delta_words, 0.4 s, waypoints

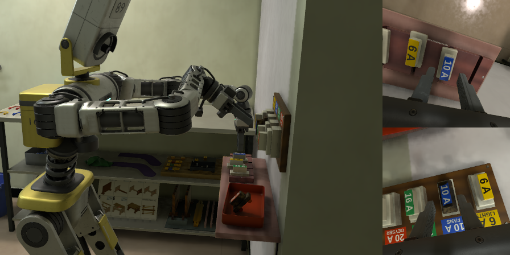R 182 301 1206, 81 58 -9, 11 0 99, 39. L 205 489 1514, 0 100 0, 3 0 100, 39. Camera 576, 1 27 96, 100 -2 0

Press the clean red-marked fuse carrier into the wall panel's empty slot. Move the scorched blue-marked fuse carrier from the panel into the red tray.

R right 30 down 21 near 4 L down 41
